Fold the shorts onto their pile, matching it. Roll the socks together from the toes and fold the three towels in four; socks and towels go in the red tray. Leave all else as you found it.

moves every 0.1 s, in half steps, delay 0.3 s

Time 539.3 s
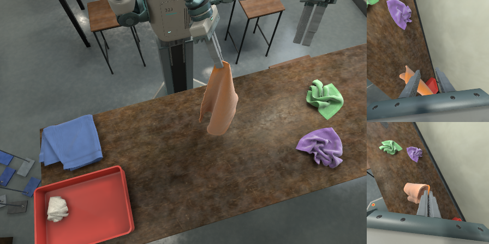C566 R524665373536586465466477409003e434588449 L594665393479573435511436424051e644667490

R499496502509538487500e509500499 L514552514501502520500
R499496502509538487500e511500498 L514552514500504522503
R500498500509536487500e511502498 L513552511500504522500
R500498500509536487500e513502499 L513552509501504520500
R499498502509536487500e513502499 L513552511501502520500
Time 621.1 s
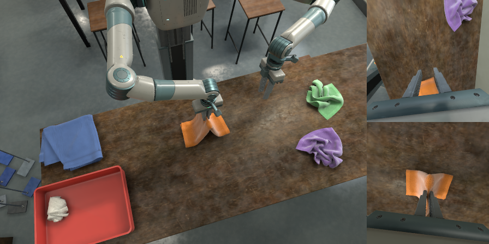C566 R516769373500600499405500469009e436674366 L586755397497597477528479406039e643683476

R498420499e492448503
R498418499
R498418499
R498424499
R496446500
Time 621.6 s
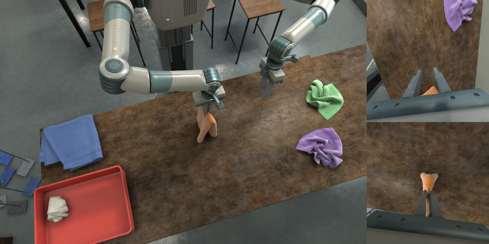C566 R517751373500600499405500469009e434663366 L586755397497597477528479406039e643683476

hold
hold
R497498501
hold
hold
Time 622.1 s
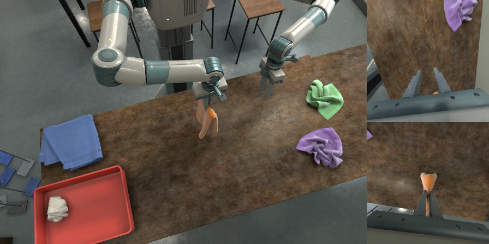C566 R517737372500600499405500469009e433654367 L586755397497597477528479406039e643683476

hold
hold
R495498502
hold
hold
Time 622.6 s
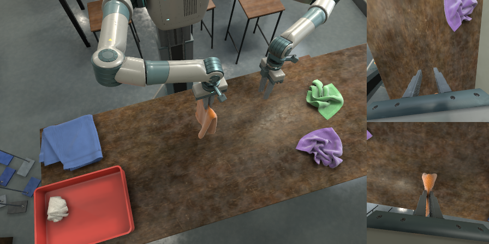C566 R517737372500600500405500469009e433654367 L586755397497597477528479406039e643683476

R497498503
hold
hold
hold
hold
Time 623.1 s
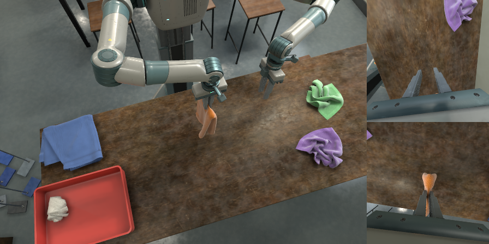C566 R516737372500600500405500469009e433654367 L586755397497597477528479406039e643683476

hold
hold
hold
hold
hold
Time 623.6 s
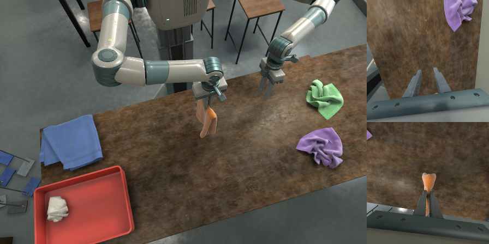C566 R516737373500600500405500469009e433654367 L586755397497597477528479406039e643683476

hold
hold
hold
hold
hold
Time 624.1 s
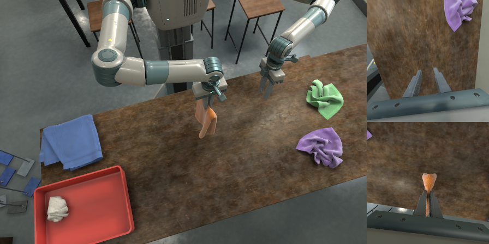C566 R516737373500600500405500469009e433654367 L586755397497597477528479406039e643683476

hold
hold
hold
hold
hold
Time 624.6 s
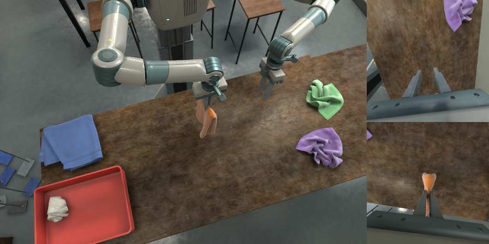C566 R516737373500600500405500469009e433654367 L586755397497597477528479406039e643683476

hold
hold
hold
hold
hold
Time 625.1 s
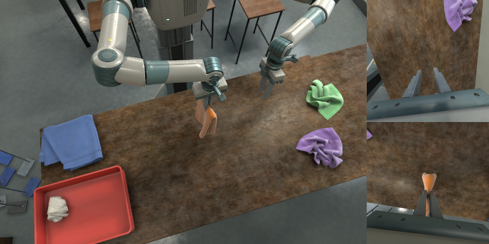C566 R516737373500600500405500469009e433654367 L586755397497597477528479406039e643683476

B500497500
B500487500
B500474500
B500461500
B500450499
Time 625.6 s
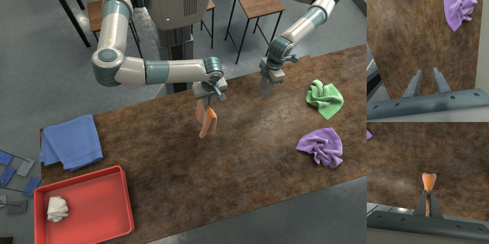C566 R516737373500600500405500469009e432654367 L586755397497597477528479406039e643683476

B499442499
R493498502501500498500 B499438499
B499438500
L507500505500500500500 B500441500
B500448500
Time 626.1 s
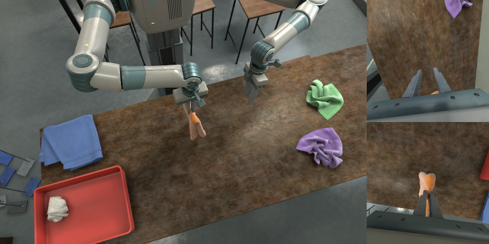C566 R494737366500600500405500469009e410654361 L563755390497597477527479406039e622683469

B500457499
R504498501 L501500503 B499467499
B500480500
hold
hold
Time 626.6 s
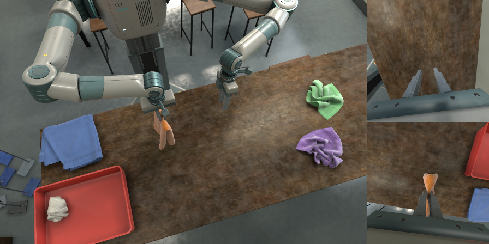C566 R465737358500600500405500469009e382654353 L534755382498597477527479406039e593683461

hold
hold
hold
hold
hold
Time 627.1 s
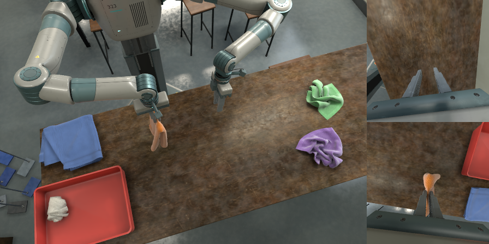C566 R461737357500600500405500469009e377654352 L531755381497597477527479406039e588683460

hold
hold
hold
hold
hold
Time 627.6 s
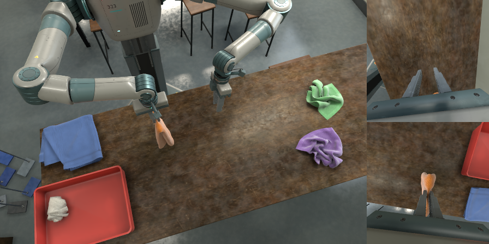C566 R460737357500600500405500469009e377654352 L529755381498597477527479406039e588683460

hold
hold
hold
hold
hold
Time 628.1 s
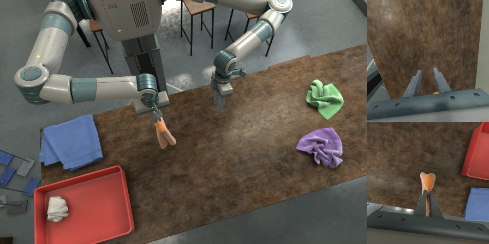C566 R461737357500600500405500469009e377654352 L530755381497597477527479406039e588683460

hold
R483486478496488500500 L485492488499498504500
R469474452491476501500 L472486472495498507500
R461466434489468500500 L464482460494498510500
R458466430489466500500 L463482458494498510500
